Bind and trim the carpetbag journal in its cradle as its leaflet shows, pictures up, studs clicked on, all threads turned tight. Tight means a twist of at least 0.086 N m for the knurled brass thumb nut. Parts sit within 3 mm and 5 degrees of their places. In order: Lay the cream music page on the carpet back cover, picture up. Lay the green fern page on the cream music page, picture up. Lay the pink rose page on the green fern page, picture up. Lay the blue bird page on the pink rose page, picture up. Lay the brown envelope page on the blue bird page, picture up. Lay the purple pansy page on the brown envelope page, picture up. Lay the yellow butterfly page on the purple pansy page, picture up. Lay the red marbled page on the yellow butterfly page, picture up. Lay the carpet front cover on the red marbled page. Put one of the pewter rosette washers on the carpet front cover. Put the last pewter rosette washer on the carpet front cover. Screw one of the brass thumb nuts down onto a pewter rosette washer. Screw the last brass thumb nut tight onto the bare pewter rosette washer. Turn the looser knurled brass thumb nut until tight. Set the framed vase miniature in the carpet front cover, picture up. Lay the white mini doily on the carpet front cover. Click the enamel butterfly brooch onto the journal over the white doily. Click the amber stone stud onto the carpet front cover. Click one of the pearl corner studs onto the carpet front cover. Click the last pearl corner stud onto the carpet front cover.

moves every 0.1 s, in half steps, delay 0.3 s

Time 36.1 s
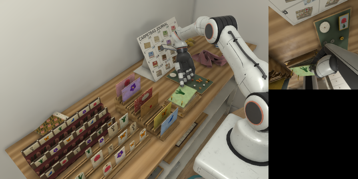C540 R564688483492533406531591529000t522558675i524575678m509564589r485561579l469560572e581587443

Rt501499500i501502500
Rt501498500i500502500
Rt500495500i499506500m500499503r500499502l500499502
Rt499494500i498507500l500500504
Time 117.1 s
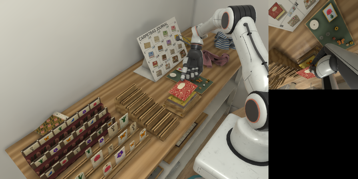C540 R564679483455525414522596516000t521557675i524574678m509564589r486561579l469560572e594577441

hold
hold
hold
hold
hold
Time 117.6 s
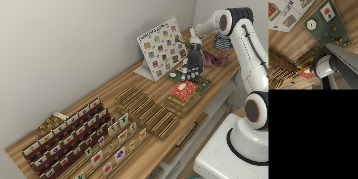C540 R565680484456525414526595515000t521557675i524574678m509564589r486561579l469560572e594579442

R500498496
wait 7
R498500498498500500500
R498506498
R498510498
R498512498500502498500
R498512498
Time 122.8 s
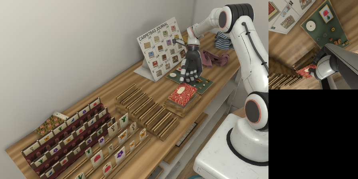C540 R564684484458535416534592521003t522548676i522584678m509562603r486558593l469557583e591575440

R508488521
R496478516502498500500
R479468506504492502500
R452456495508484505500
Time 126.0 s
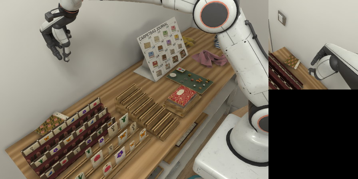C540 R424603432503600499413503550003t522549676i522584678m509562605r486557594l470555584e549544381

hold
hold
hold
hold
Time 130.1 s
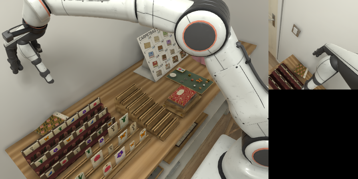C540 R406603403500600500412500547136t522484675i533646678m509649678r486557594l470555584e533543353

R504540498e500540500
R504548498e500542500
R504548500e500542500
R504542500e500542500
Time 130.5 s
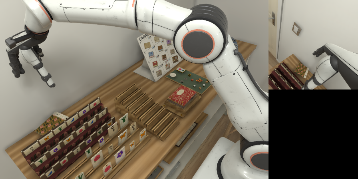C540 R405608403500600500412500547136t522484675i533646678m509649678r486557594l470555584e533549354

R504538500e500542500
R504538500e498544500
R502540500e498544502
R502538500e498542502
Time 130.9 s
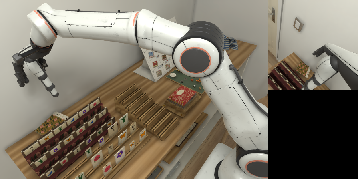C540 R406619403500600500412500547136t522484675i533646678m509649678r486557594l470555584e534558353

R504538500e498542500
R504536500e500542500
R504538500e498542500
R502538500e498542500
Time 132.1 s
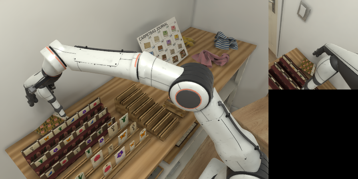C540 R406646403500600500412500547136t522484675i533646678m509649678r486557594l470555584e534585353

R502536500e498542500
R502536500e498542500
R504536500e500540500
R504534500e500540500
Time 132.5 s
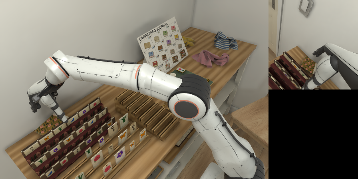C540 R406655403500600500412500547136t522484675i533646678m509649678r486557594l470555584e534594353

R502530500e498542500
R502522500e498536500
R502510500e498522500
hold
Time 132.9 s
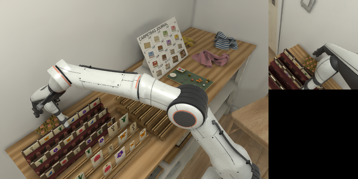C540 R406663403500600500412500547136t522484675i533646678m509649678r486557594l470555584e534603353

R504500500
hold
hold
hold
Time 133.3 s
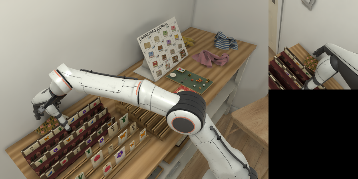C540 R406666403500600500412500547136t522484675i533646678m509649678r486557594l470555584e533608354

hold
R498494504t500508501i500497500m500495500
R491490509502498500500t500509501i500492500m500490500
R482484518504496502500t500508501i500491499m500488500
R476478524504496502500t500506500m500494500
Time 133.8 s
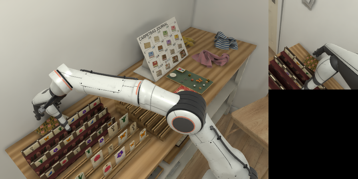C540 R406667403500600500412500547136t522484675i533646678m509649678r486557594l470555584e533607354

R467474531504496502500i501500499m500497500
R463478533506494505500t500505500i500500501m500497500r500500499
R465492531t499501500i500500501m500499500
R469504527502498502500i500499500
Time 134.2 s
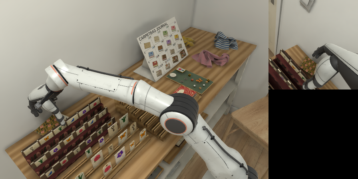C540 R401663408499600502411499545119t522496677i533635678m509637678r486557594l470555584e529611356

R475526526500500500500
R482542520498504500500
R489550515496506500500
R493548511494508499500
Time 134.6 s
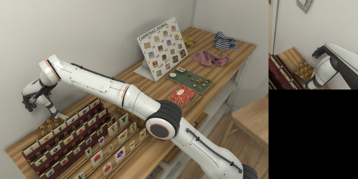C540 R393663414498600504410497543117t521498676i533635678m509636678r486557593l470555584e519623361

R497534508496506500500
R500520504498504500500
R502512504
Rm499503500
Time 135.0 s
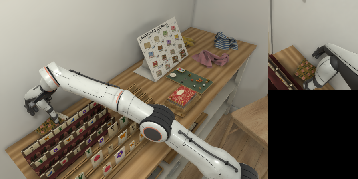C540 R390673417500600501412499547116t521498676i534635678m510634678r486557593l470555584e515631364

Rm498505500
Rm498507499
hold
Rm498507498
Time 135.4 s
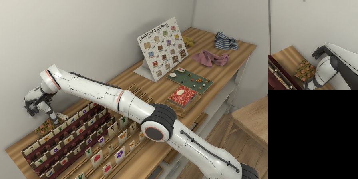C540 R389674417498600502412497548115t521498676i534635678m510632679r486557593l470555584e515629363

Rm498508498
Rm498509498
Rm498510498
Rm498511498
hold
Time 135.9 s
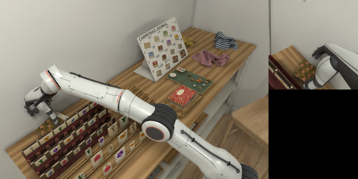C540 R389674417497600502412497548115t521498676i534635678m509632678r486557593l470555584e516629363

Rm498511498
Rm498511498
Rm498512497
hold
R508500505m499512497
R510492503
R512482499497496494500m499512497
R512472497500492496500m499510498
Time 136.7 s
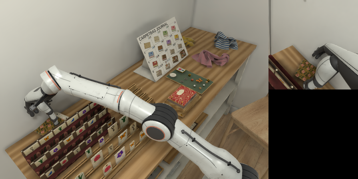C540 R389675417497600502412496548116t521498676i534635678m509634678r486557593l470555584e516628363

R511466495504486498500
R507466493506482499500m499503499
R505468492508478499500m500495501
R505472492508478499500m501491502
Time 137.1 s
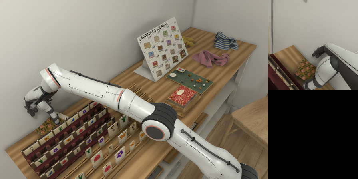C540 R391672417499600502411498545120t521498676i534635678m508642676r486557593l470555584e516628363

R505476494508482501500m501491502
R504482496506488501500m501495501
R504490498502492500500
hold
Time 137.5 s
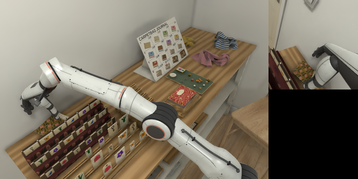C540 R391666416499600509405496530119t521498676i534635678m508641677r486557593l470555584e517627363

hold
hold
hold
hold
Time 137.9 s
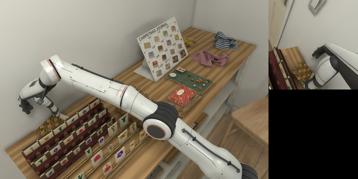C540 R391664415498599511403496524117t521497676i534635678m509636678r486557593l470555584e517627363

R502496498
R502496496
hold
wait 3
Rt500499500i499502500m500495500
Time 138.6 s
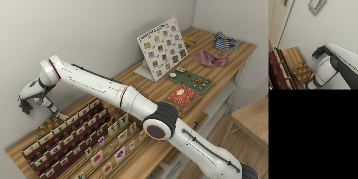C540 R391664415498599511403496524117t521497676i534635678m509636678r486557593l470555584e517627363

Rt500495500i495506500m498474492
Rt500491500i491510500m498440468
Rt501489499i491508499m500438443
Ri493506498m502459445
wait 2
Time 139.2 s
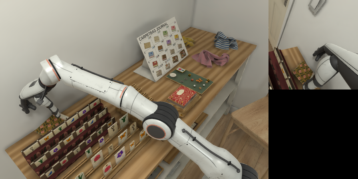C540 R391664415498599511403496524110t521492677i528642678m507603667r486557593l470555584e517627363

Rt500499500m500499492
hold
hold
hold
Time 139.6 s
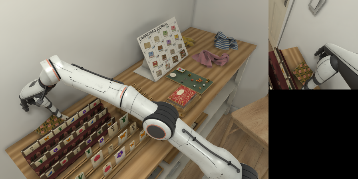C540 R391664415498599511403496524099t522485675i522648676m509562612r486557593l470555584e517627363

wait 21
R502500502t500507501i500491502
R500506502
R498512504500498500500t500508501
R496516504500496500500t500504501
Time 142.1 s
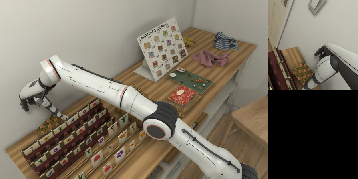C540 R391664415498599511403496524100t522484675i522648676m509562606r486557593l470555584e517627363

R493520505500496500500
R493524505500496500500
R493524505500496500500
R495524506500496500500
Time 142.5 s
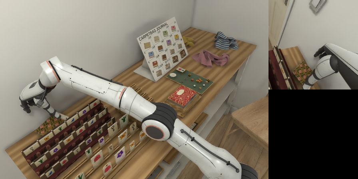C540 R390666415498599511403496522087t522492676i522639678m509562606r486557593l470555584e516629364

R495526506t500497500i500497501m500500499
R497530506t500505501i500490502m500500496r500500497l500500498
R498536504t500499500i500499500m500500499r500500501l500500501
R500536504t500507501i500495501m500500499r500500499l500500499
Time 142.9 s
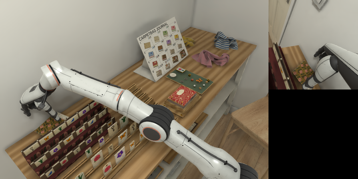C540 R388672417499599511402497519085t522494678i522639678m509562606r486557593l470555584e514633365

R500534504t500512501i500490501m500500496r500501496l501501497
R500532504t500516502i500485502r500500496
R500524502t500510501i500491501m500500495r500500496l501501496
R502514500t500488498i500516498m500500505r500500503l500500503
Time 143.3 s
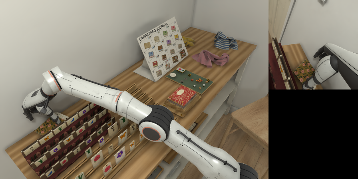C540 R387680417499599511402497519082t522495678i522635679m509562604r486557593l470555584e514633366

R502502500r500500503l500498504
R502498500t500487497m500500506
Ri500503499r500500502l500500502
hold
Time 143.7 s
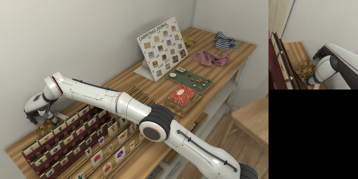C540 R386686418499599511402497519066t522507679i522625681m509562600r486557589l470556580e514632366

hold
hold
hold
hold
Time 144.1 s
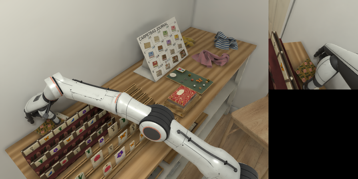C540 R386686418498599511402496519086t522494676i522639678m509562606r486557593l470556585e514632366

hold
R502504500
R502514500
R502526502500498502500
R502532502
R502530502
R502524500
R502518500
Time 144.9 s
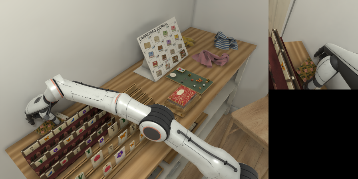C540 R386690418498599511402496519086t522494676i522639678m509562606r486557593l470556585e514632366

R502516500
R504514500
R502508500
R502500500
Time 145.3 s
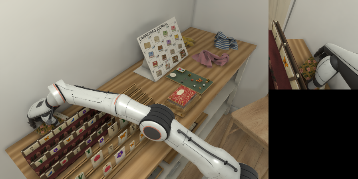C540 R386696418498599511402496518086t522494676i522639678m509562606r486557593l470556585e515632366

hold
hold
hold
Rt500506500i500495500
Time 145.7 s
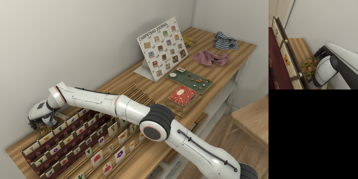C540 R386699418498599511402496518086t522494676i522639678m509562606r486557593l470556585e515632366

hold
Rt500506500i500496500
Rt500506500i500496500
Rt500507501i500494501m500500499r500500499l501500499
Rt500514502i500487502m500500495r500500496l501500496
Rt500520501i500480502
Rm500500495r500500496l501501496
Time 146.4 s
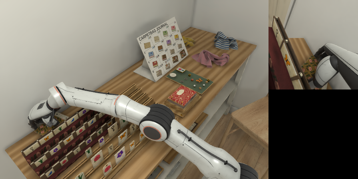C540 R386699418498599511402496518076t522500676i522634678m509562606r486557593l470556585e515632366

R504496500i501481501m500500496r500500496l501501496
R504490500m500500496r499500496
R504480500m500500496r499501496l500501497
R504472498i501483501m500500496r500501496l500501497
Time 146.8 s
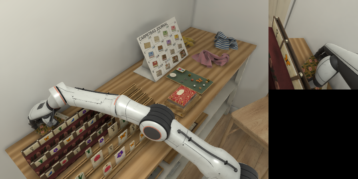C540 R386699418498599511402496518074t522502677i521633679m509562600r486557589l470556580e515632366

R504472498m500500496r500501496l500501497
R502478498m500500496r500501496l500501497
R502486500t499517500i501483500m500501496l500501497
Rt500516500i501482500r499502498l500501498
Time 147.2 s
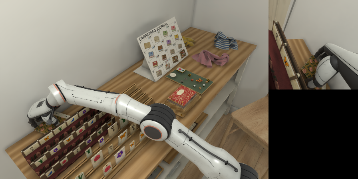C540 R386695418498599511402495519071t522504677i521630679m509562594r486558583l470558576e515631366

Rm500502498
Rr499502499
hold
R502500498500502500500
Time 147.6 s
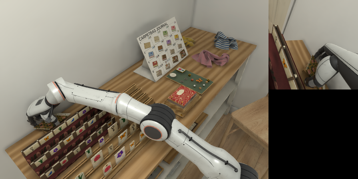C540 R386692418498599511402496518064t521510677i522627679m509563590r486560580l469559573e515631366

R502502498498504500500
R500504496496506502500
R500508496496508502500
R501510494496508502500
R501512494496508502500
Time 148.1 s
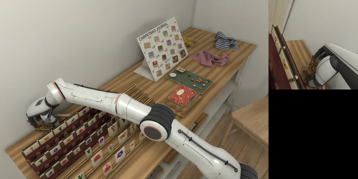C540 R386693418498599510402496521064t521510677i522628679m509564589r485560579l469559572e515631365

R502510496496508502500
R502510498496506502500t502514500i500482500
R502510498
R502510498498502500500
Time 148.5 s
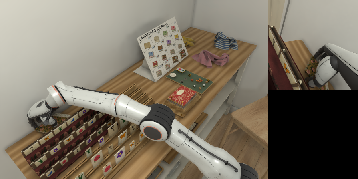C540 R386696417497600506404496527064t521511677i522628679m509564589r485560579l469559572e515631365

hold
hold
hold
R504498500
